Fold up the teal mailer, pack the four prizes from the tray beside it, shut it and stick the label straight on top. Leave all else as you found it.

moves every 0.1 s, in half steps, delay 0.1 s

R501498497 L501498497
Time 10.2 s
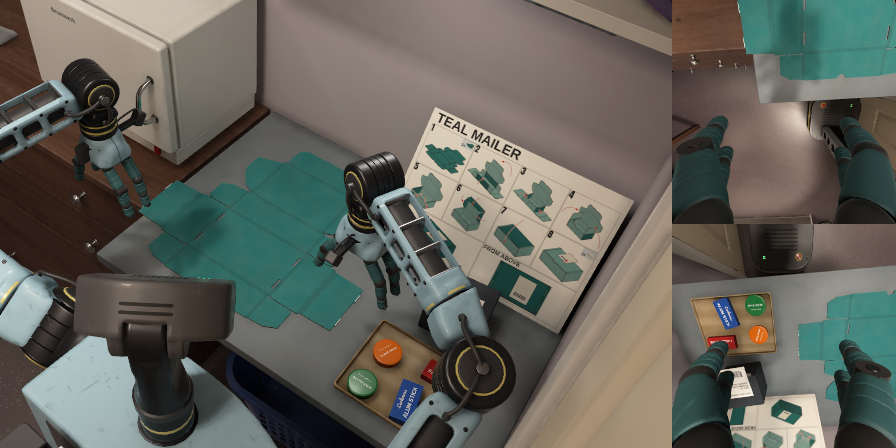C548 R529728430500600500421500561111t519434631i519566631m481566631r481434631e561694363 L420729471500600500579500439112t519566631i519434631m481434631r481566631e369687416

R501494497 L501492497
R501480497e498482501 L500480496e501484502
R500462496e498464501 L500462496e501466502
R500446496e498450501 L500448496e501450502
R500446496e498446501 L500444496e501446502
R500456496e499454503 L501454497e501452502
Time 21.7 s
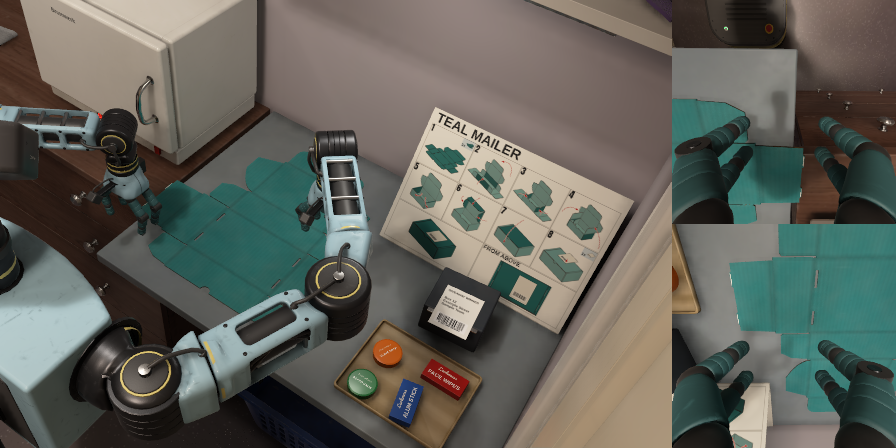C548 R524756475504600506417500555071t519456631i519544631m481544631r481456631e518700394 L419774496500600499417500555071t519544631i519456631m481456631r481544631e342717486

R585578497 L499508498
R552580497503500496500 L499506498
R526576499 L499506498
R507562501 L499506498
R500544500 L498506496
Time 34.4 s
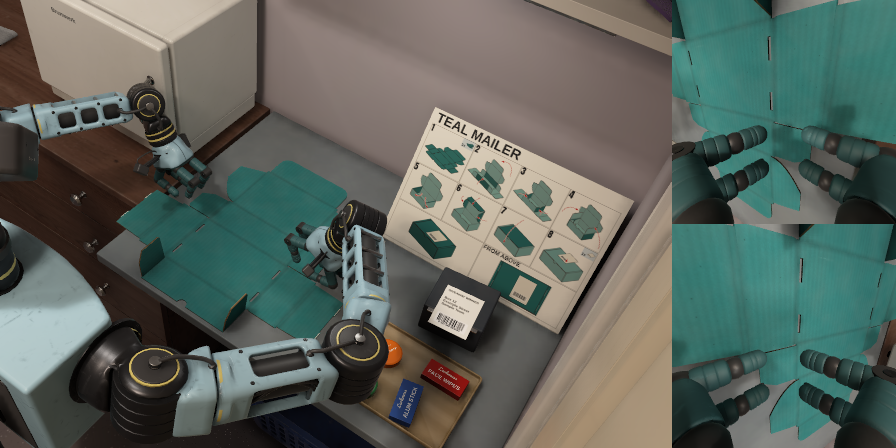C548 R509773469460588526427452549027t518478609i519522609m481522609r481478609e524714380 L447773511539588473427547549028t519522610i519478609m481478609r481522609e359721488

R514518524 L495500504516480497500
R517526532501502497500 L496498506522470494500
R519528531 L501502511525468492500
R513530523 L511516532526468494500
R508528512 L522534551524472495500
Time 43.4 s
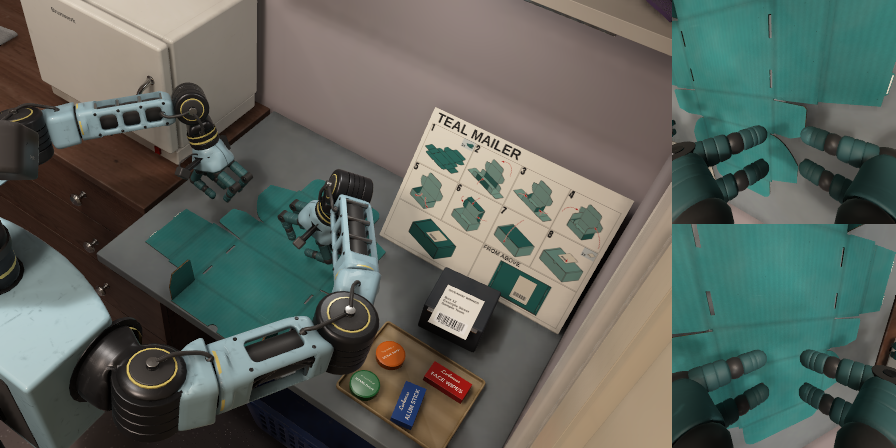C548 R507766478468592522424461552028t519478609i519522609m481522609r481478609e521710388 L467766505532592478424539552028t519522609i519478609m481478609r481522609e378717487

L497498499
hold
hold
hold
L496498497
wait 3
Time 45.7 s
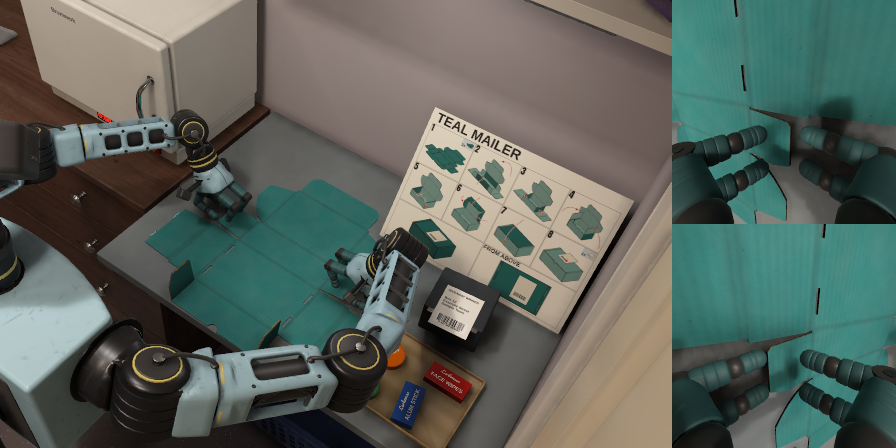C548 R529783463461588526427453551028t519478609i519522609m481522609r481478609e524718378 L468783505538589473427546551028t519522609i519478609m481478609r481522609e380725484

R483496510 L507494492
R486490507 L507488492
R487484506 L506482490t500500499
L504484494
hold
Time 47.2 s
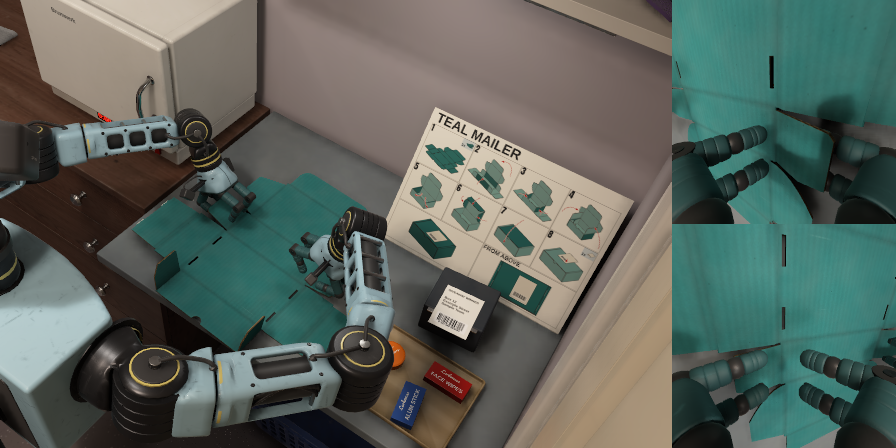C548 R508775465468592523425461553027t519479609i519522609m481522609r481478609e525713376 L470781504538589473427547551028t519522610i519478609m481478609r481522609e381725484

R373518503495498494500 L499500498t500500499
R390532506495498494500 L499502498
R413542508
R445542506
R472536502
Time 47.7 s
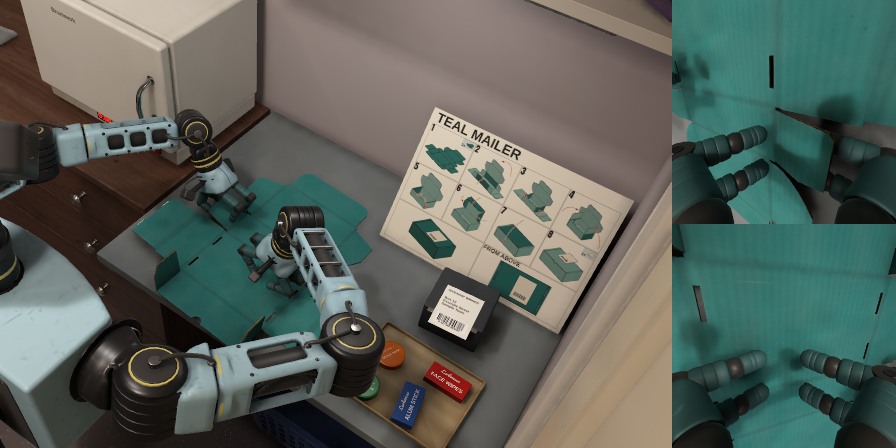C548 R487782466472594519423466553028t519478609i519522609m481522609r481478609e522715383 L470782504538589473427547551028t519523609i519478609m481478609r481522609e381725484

R490526498500500500500 L498500496
R496518497
R498514496 Lt500499500
R499512498
R497510499 L499496498
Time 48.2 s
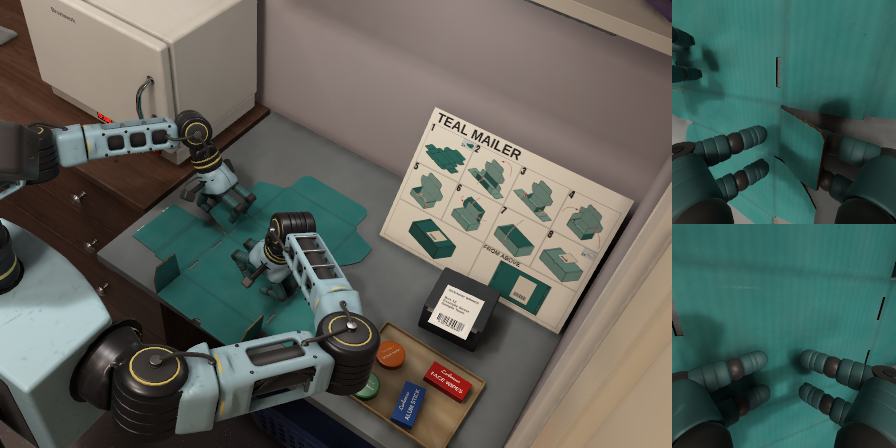C548 R486785466472594519423466553026t519479607i519522609m481522609r481479608e522716384 L470782504538589473428547551028t519523609i519478609m481478609r481522609e381725484

R497510499t500498502r500498502 L499490498
Rt500498503 L505482496
Rr500497503 L508476494
Rt500497503 L515470490
Rt500497504r500496504 L518468487r500499499
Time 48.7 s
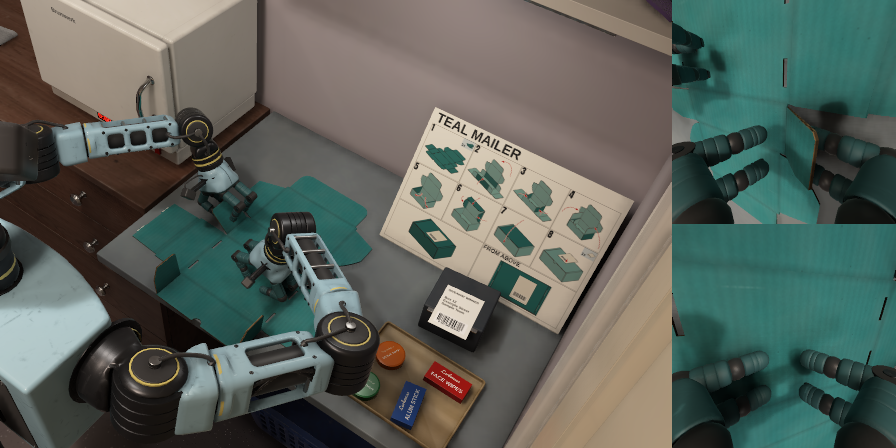C548 R486785466472594519422466554025t519480607i519522609m481522609r481480607e522716384 L471779503538589473428546551028t519522609i519478609m481478609r481522609e381724484

Rt500496504 L523470482t500499500
Rr500495504 L528472480
Rt500495504 L533476476
Rr500494504 L538480473t500499499
Rt500495504 L543488469499500498500
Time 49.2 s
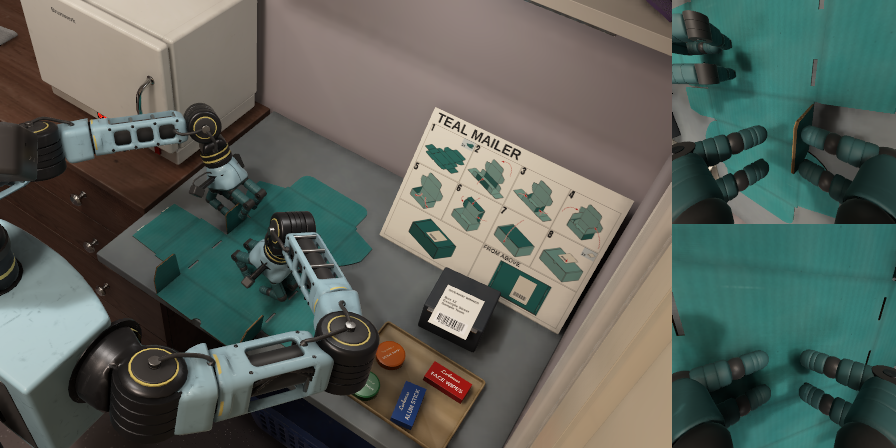C548 R486785466472594519422467554026t519479608i519522609m481522609r481479608e522716384 L477773499538589473427546551028t519522609i519478609m481478609r481522609e386722483

L546494467496500497500t500499499
Rt500495504r500494504 L544508468494500492500r500500501
L542522471492498488500
Rt500494504r500494504 L537536476491498486500
Rt499494505 L532542478492500488500
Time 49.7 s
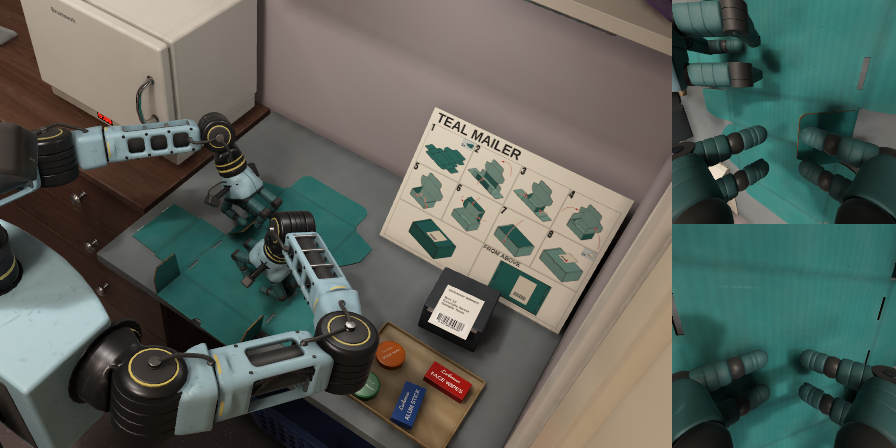C548 R486785467472594519422467554026t520479608i519522609m481522609r481479609e522716384 L486775492542585470430552549027t519521608i519478609m481478609r481522609e392723480

Rr500493504 L524540484t500501501
L511530490
L491500504503500501500
Rt502493504 L470466521504498505500
L450440535507498510500
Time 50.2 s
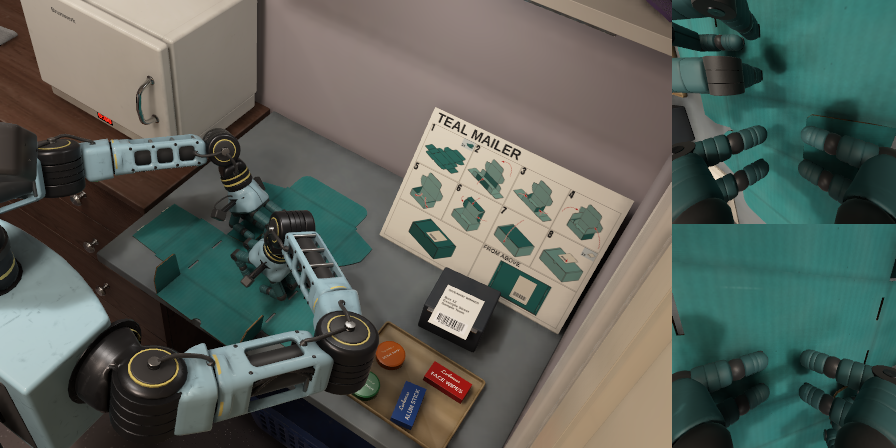C548 R486784467473594519422467553026t517479609i519522609m481522609r481478609e522716384 L487779492544584469431554548028t519522609i519478609m481478609r481522609e393725479

L439430540509500514500
L438434532512500521500
L445444520516500524500
L462462509512500521500
hold
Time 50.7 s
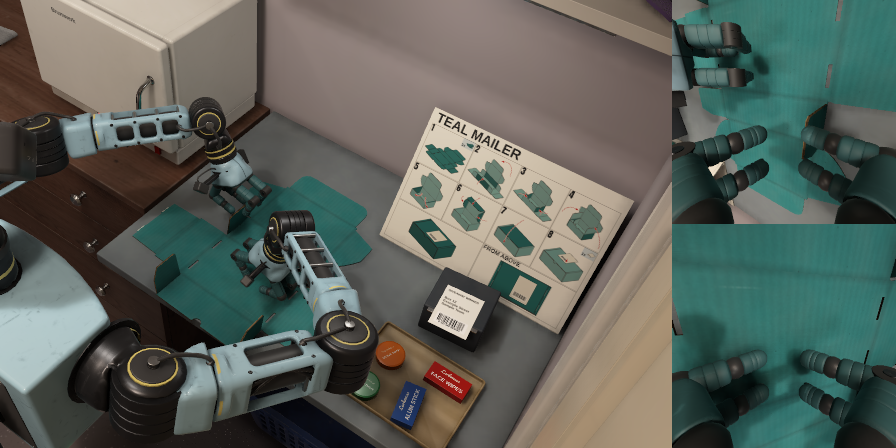C548 R486784467473594519422467554027t519478609i519522609m481522609r481478609e521716384 L476767498534591477425541552028t519522609i519478609m481478609r481522609e385718484

hold
hold
hold
Rt500493505 L499500498
hold
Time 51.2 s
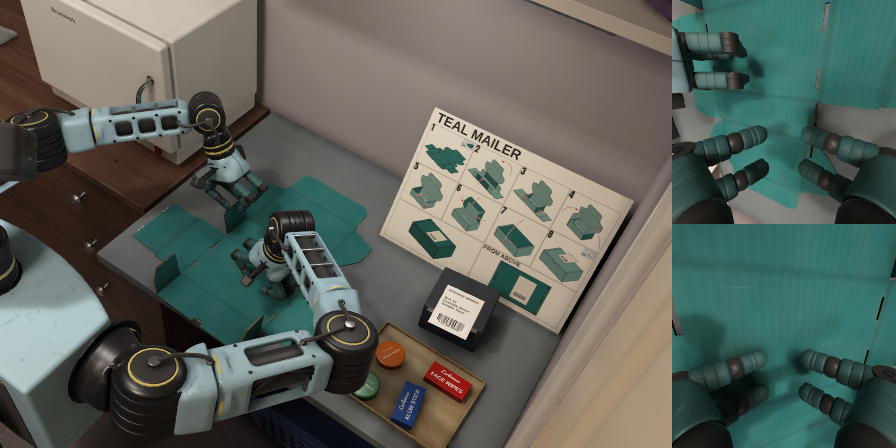C548 R486784467473594519422467554027t518478609i519522609m481522609r481478609e522716384 L475766498531592477424539552028t519522609i519478609m481478609r481522609e386717485

R503500496 L493500481500502500500
R511478495t502493504r500495503 L485498450
R534456493503502505500 L477498420501504502500
R567440488505504506500r500499500 L474498399504504503500
R597444485506504508500t500503498r500503498 L486508396
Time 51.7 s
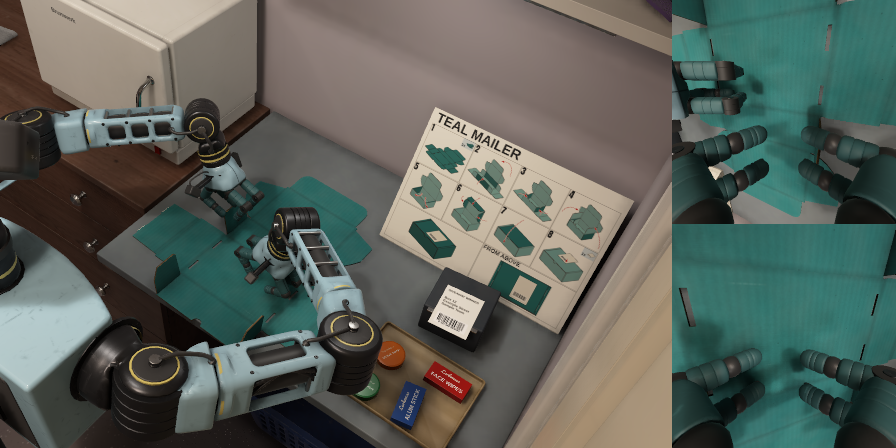C548 R490779466471594520424465554033t519472613i519522609m481522609r481473612e523714381 L472766488531593478425538554028t519522609i519478609m481478609r481522609e380718486

R617464486507502510500t500505496r500504497 L506526402503502505500
R628486490508502512500t500505497r500504498 L525546417
R634500493508500512500t500503498 L534556433501500506500
R621510493509500509500 L529558449502500504500
R597522489508500507500 L520552464
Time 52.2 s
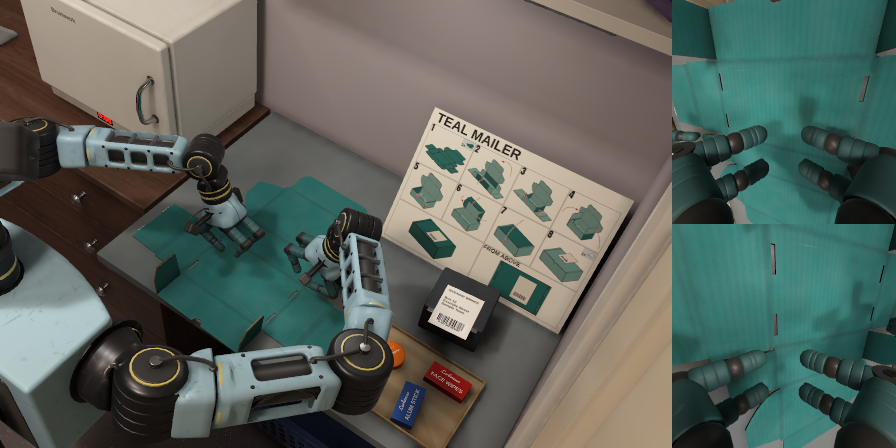C548 R516775464464590525427456553027t519478609i519522609m481522609r481478610e525714375 L476774472527594479424534555028t519522609i519478609m481478609r481522609e384722484

R564532489 L511548477
R534538493504502503500 L505546487
R513538496 L500540496
R500532500 L499534498
R491524504 L497526499
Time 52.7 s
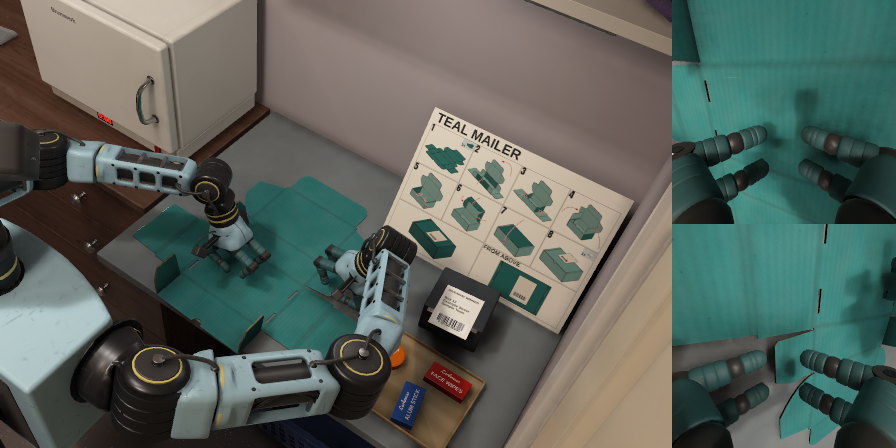C548 R524782463461588527429453552027t519478609i519522609m481522609r481478610e525718375 L478783469527594480424534555028t519522609i519478609m481478609r481522609e386726481

R482512509 L497518499
R476504514 L497512499
R473500517
R476492516 Lr500502501
R481482511e500486509 Lr500503502
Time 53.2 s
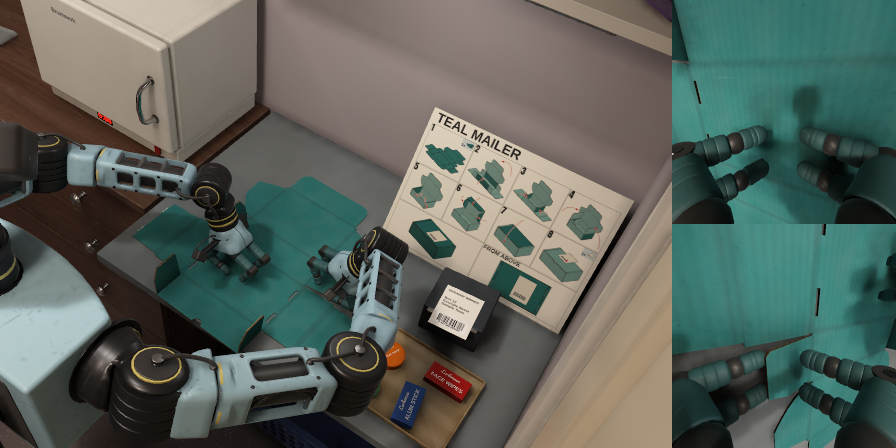C548 R520784465462588527429453552027t519478609i519522609m481522609r481478610e524718377 L478785469527594480424533555026t519520608i519478609m481478609r481520608e387726481

R485472510 Lt500503502
R486468509 Lr500504503
R483468510 Lt500503503
R479468512 Lt500503503r500504503
R476468514 Lt500504503r500505503
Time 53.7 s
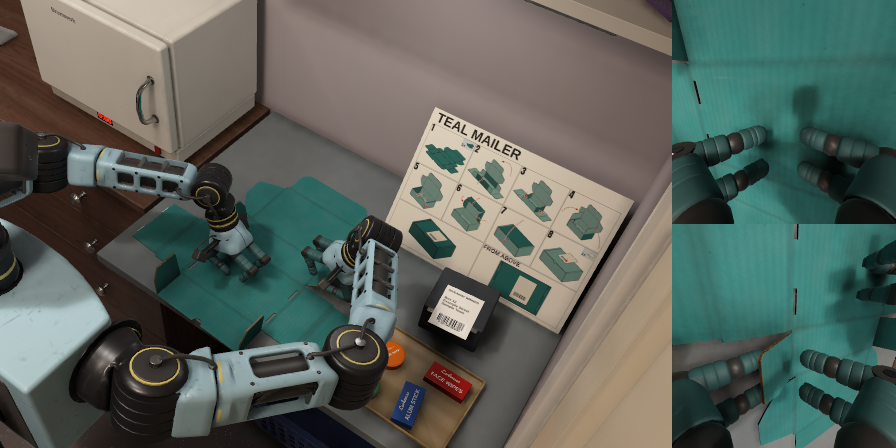C548 R517778468462588528429453552027t519478609i519522609m481522609r481478610e524715378 L478785469527594480424533555027t519521608i519478609m481478609r481520608e387726481

R473470517r500500499
R468474522 Lt500504504r500505504
R463478524 Lr500505504
R458482529r500501499 Lt500504504
R453488531501500502500 L497510499r500506504
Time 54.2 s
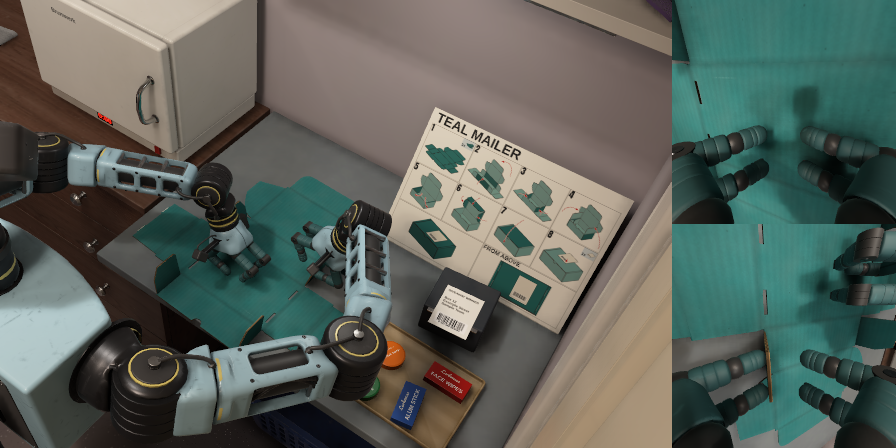C548 R511773472462588528429453552027t519478609i519522609m481522609r481477609e523713381 L478785469527594480424533555027t519521608i519478609m481478609r481521608e387726481

R451500532504500505500t500501500
R453516531507500510500r500501500
R458530529508500512500
R463538524509500514500 Lt500505504
R471540518507500510500r500500501 Lr500507504
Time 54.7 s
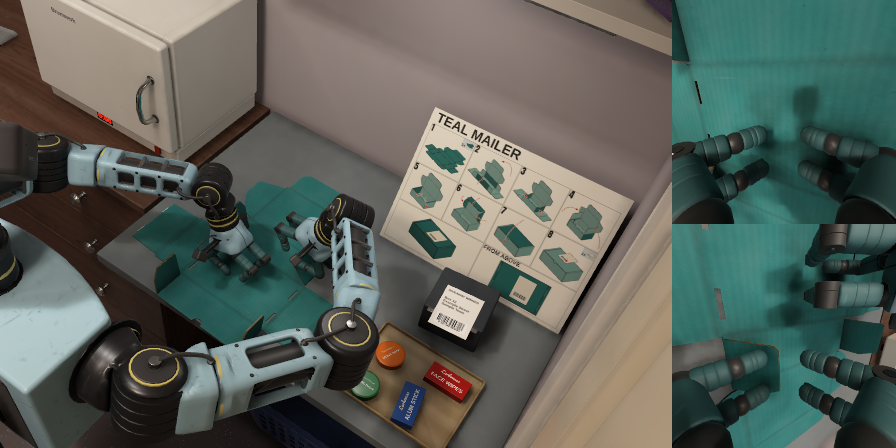C548 R502776478457585531431447550027t519479609i519522609m481522609r481478609e520717386 L478785469527594480424533555027t519521609i519478609m481478609r481521609e387726481

R479538512
R496518502502500499500
R516482488498500496500r500499500
R538452473496500491500t500499500
R554432461492500488500 Lr500507504
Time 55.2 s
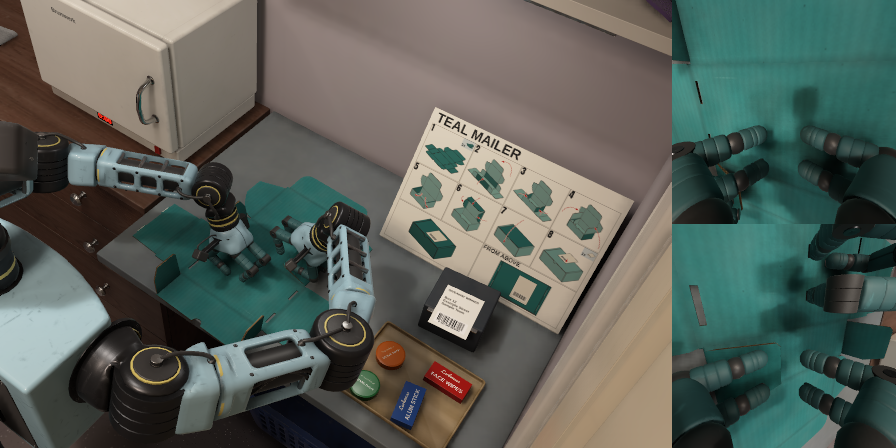C548 R502778478456584532432446549027t519479609i519522609m481522609r481478609e521718386 L478785469527594480424533555027t519521609i519478609m481478609r481521609e387726481

R555430454488500484500 Lt499506504
R544436452483500479500
R528452462483500479500 Lr500508504
R516472477489500485500
Lt502506504
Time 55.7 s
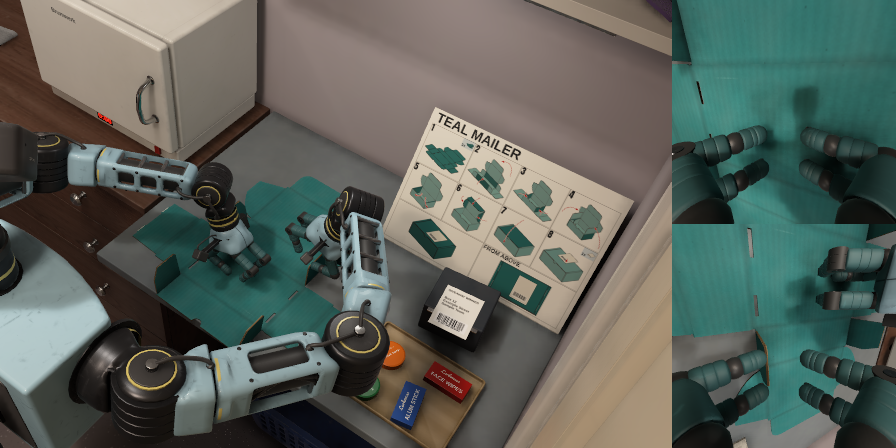C548 R511766470467591524426459554027t519478609i519522609m481522609r481478609e524709380 L478784469527594480424533556028t517522609i519478609m481478609r481522610e387726481

hold
Lr500506503
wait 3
R496500502
hold
R496500502
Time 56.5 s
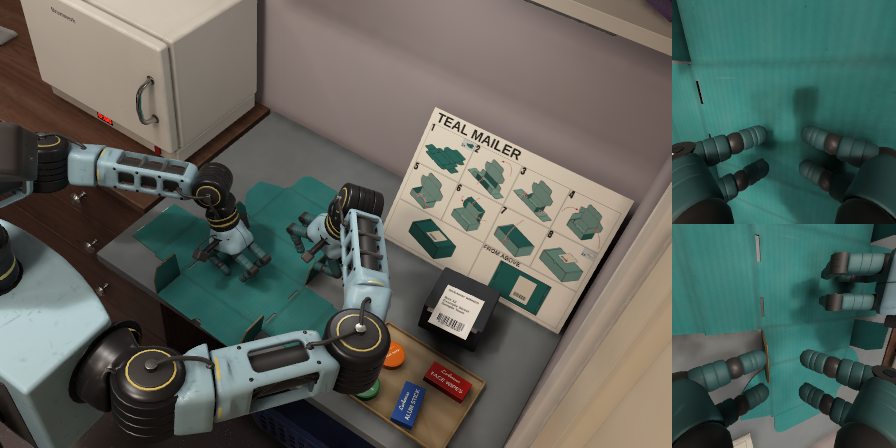C548 R511766469468592523426461554027t519478609i519522609m481522609r481478609e524709381 L478784469527594480424533555028t519522609i519478609m481478609r481522609e387726481

hold
hold
R491498491497500493500t500491506i500510506m500510506r500490506 L496496500
R486494480494500487500t500481517i500523521m500522521r500478521 L494482501t500506504
R480492472492500484500t500468521i500532521m500532521r500469521 L481468507498500496500
R478490468492502484500t500468514i500532514m500532514r500468514 L467460514497500495500
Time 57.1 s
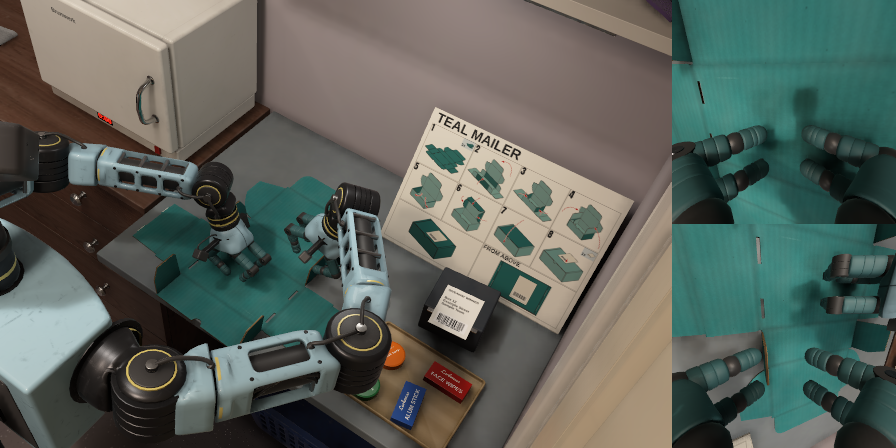C548 R510766468472594521424465555056t519463622i519536623m481536623r481464623e525708379 L478783469526594480423533555031t519525612i519478609m481478609r481526611e386725482

R476490467491502482500r500479505 L449460522495500494500t500498498r500497498
R477490467491500482500t500489500i500514500m500514500r500486500 L436466528495500494500t500495496r500495497
R478490468491500482500 L428476535495500494500
R478492468490500483500 L426482540496502495500
R476492469490500483500m500501500r500499500 L426488544496502495500r500498499
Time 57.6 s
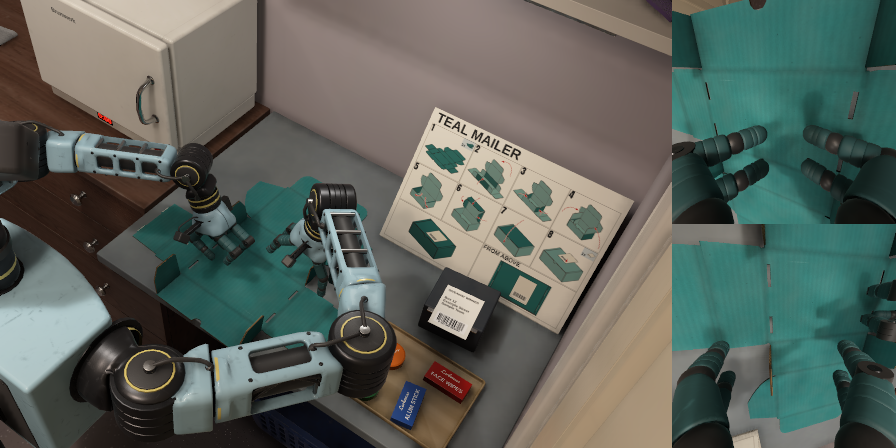C548 R506764462484597516421478557111t519434631i519565631m481566631r481435631e526704377 L467776474531592478425538554029t519523609i519478609m481478609r481523610e372724486

R477492467490500483500 L427492546
R478492468491500482500 L428498548496500497500r500499500
R480494467491500482500 L428498548496500497500
R481500469494502483500 L428498548496500497500
R482504471494502483500 L428498548496500497500
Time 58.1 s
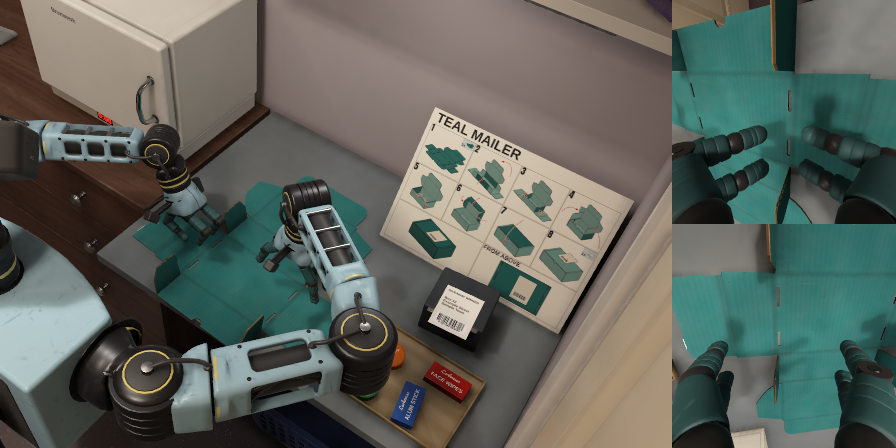C548 R502763455496599510419491558111t519434631i519566631m481566631r481434631e526702376 L453775484533591475426542553029t519523609i519478609m481478609r481522609e357723487

R483510475496500487500 L428500548498500496500
R487514482497500490500 L428500550498500496500
R492520488500500491500 L429500547498500496500
R494522492 L430502549496500497500
R497522495502500495500 L435508545496500497500
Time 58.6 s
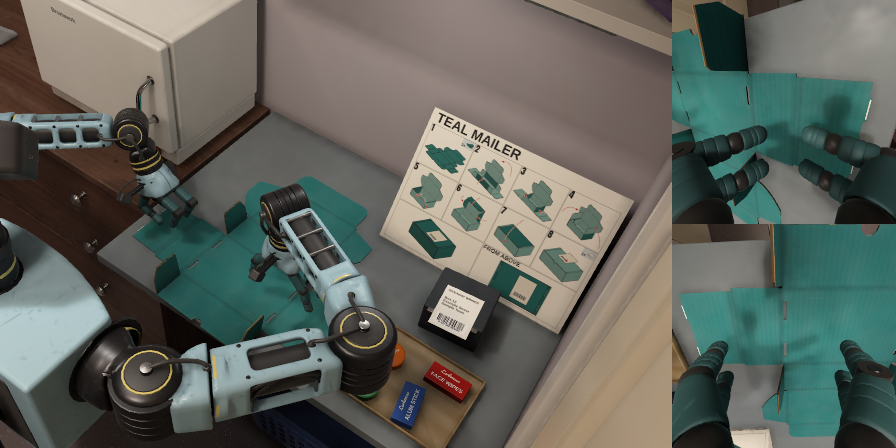C548 R500766451505600508419500559111t519434631i519566631m481566631r481434631e526702376 L439775495536590474428545553029t519523609i519478609m481478609r481522609e345721486

R498522496503500496500 L443512538496500497500
R498522496504500498500 L461518525
R498524496504500498500e500502500 L479522512
R500524496505500497500
R501524497 L497510499
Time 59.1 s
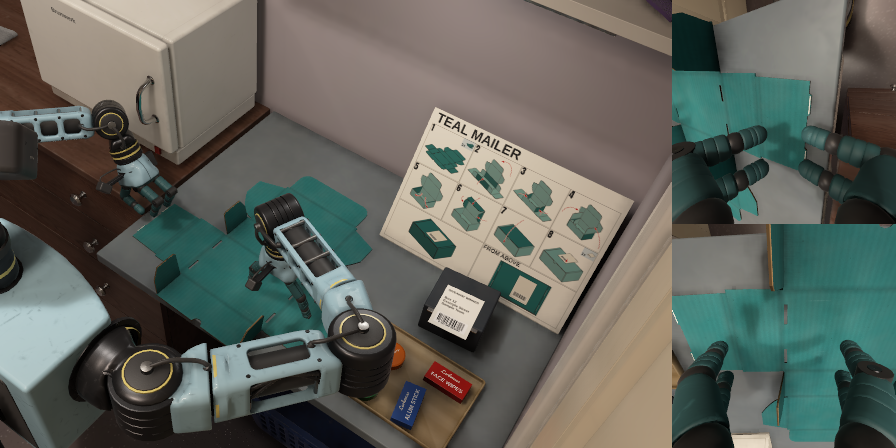C548 R500770451507599510419500559111t519434631i519566631m481566631r481434631e526703376 L430778501537588472428547552029t519523609i519478609m481478609r481522609e340721484

R499522498505500497500
R499520498
R498514496
R499508498502500499500
hold
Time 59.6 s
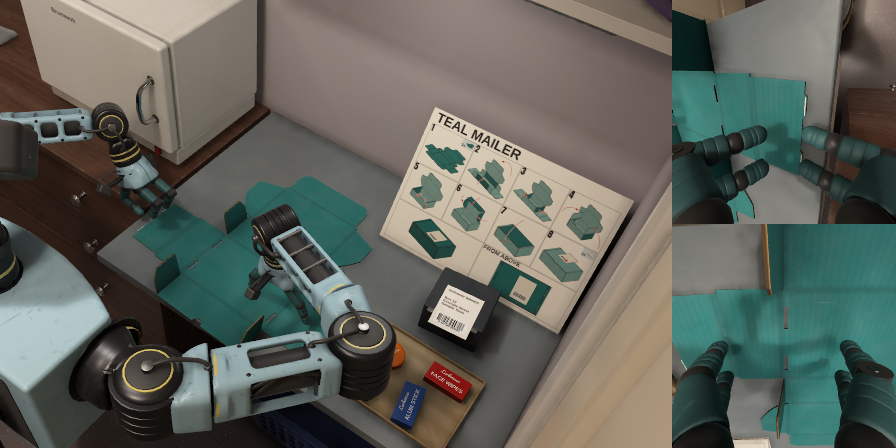C548 R500775451509599512419500559111t519434631i519566631m481566631r481434631e526705376 L430779501537589472428547552029t519523609i519478609m481478609r481522609e340721484

R499500498
hold
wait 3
R502498495 L502498499
hold
hold
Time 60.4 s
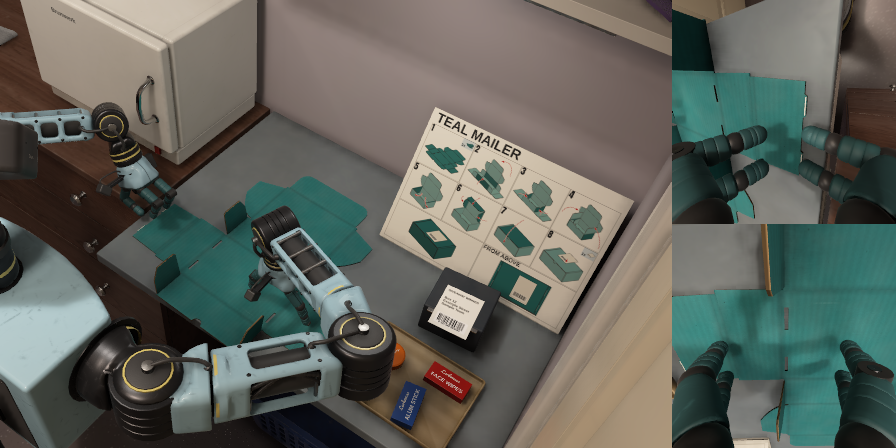C548 R500775451509599513419500559111t519434631i519566631m481566631r481434631e526705375 L430779501537589472428547552029t519523609i519478609m481478609r481522609e340721484

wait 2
Rm500499499r500501499
Rm500493501r500507501
Rm500484504r500516504
Rm500484504r500516504
Rm500484503r500516503
Rm500488501r500512501
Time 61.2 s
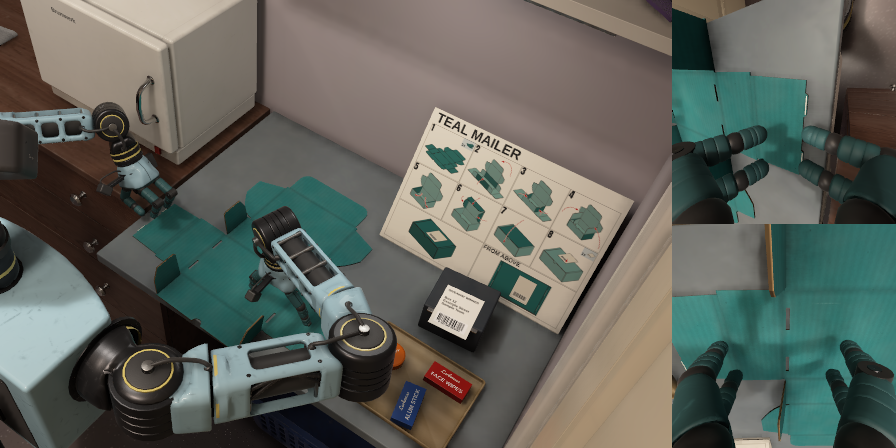C548 R500775451509599513419500559111t519434631i519566631m481551634r481449634e526705375 L430779501537589472428547552029t519523609i519478609m481478609r481522609e340721484

Rm500491500r500509500
Rm500493499r500507499
Rm500493499r500506499
Rm500494499r500506499
Rm500494499r500506499
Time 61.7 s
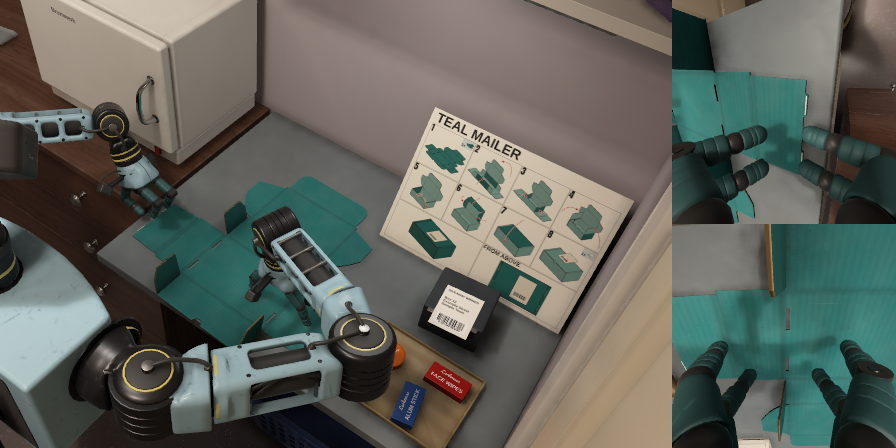C548 R500775451509599513419500559111t519434631i519566631m481538634r481462634e526705375 L430779501537589472428547552029t519523609i519478609m481478609r481522609e340721484

Rm500494498r500506498
Rm500495498r500506498
Rm500495498r500505498
R499506498m500496499r500504499 L499504498
R499520498 L498512496
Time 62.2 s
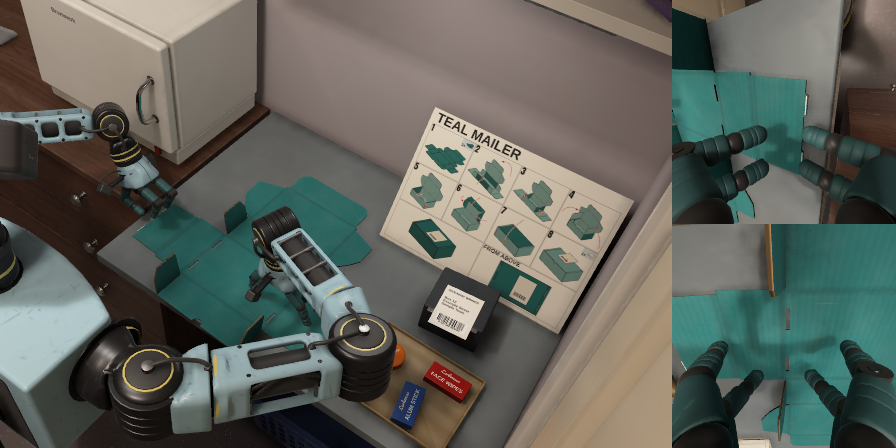C548 R500775451509599513419500559111t519434631i519566631m481530632r481470632e526705375 L430779501537589472428547552029t519523609i519478609m481478609r481522609e340722484

R499532498 L498518496501500497500
R499534498 L498522496
R499530498 L499522498
R499526498 L499522498
R499524498 L503516496
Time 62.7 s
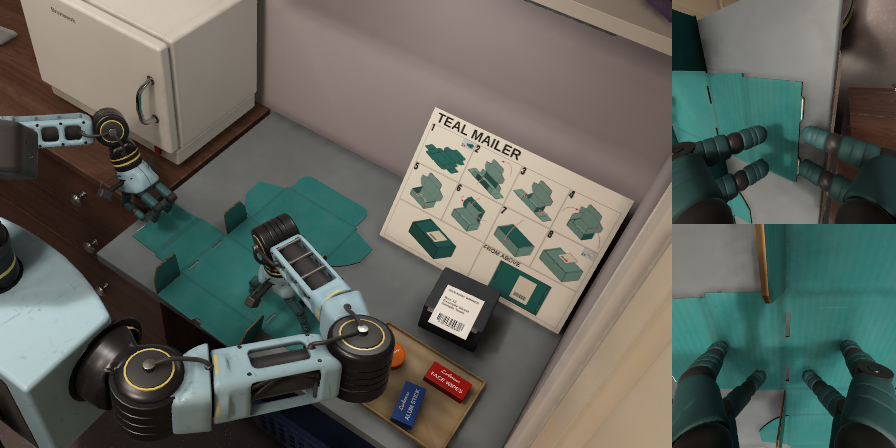C548 R500781451509599512419500559111t519434631i519566631m481528631r481472631e526707376 L430783501538588472429547552029t519523609i519478609m481478609r481522609e340723484

R499520498 L505510493
R501522497i500499501 L510504493
Rt500503502i500498502 L512502492
Rt501504502i500496503 L512500492
Rt501505503 L510496493
